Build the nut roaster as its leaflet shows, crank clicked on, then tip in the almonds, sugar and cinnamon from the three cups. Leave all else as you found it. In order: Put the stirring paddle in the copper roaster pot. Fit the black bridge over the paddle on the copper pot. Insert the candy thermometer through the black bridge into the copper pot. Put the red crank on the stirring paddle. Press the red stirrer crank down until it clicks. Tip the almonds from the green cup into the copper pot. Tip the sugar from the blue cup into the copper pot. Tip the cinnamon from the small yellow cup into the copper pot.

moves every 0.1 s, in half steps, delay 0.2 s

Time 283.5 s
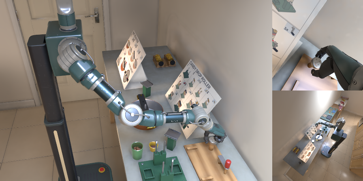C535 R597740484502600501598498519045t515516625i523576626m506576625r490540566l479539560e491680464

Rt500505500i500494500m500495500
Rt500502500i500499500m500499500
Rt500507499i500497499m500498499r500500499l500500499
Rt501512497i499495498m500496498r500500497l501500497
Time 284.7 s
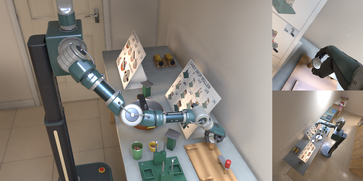C535 R597737484502600501598498519037t515520624i523572626m506572625r490540561l479539555e491680463

R497440500
R498442501
R497448502r499501499l500501498
R497464502
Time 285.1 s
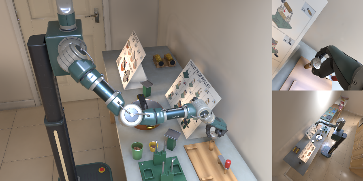C535 R597726484502600501598497519037t515520624i523572626m506572625r490541558l479540553e491676459

hold
Rr500501499
hold
hold
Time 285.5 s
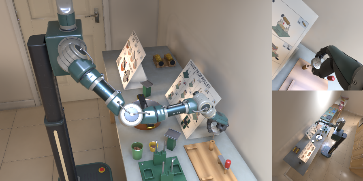C535 R597721484502600501598498519037t515520624i523572626m506572625r490542557l478541551e491675458

R473466524500498500500
R449434546500496500500
R434416558500496500500
R431426561500496500500
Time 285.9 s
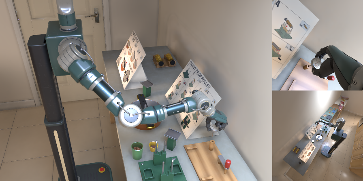C535 R593715488503600501598497520037t515520624i523572626m506572625r490542556l478541551e489676455

R426444567500494500500
R418468573501492502500
R413488577501492502500
R412504578501492502500
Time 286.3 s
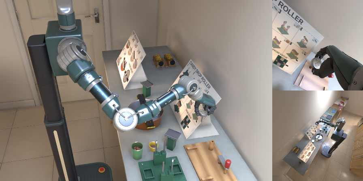C535 R578703501503600501597497524037t515520624i523572626m506572625r490542556l478541551e485677451

R412512578500492500500
R413514580500492500500
R413514580498492501500
R412512578500492500500
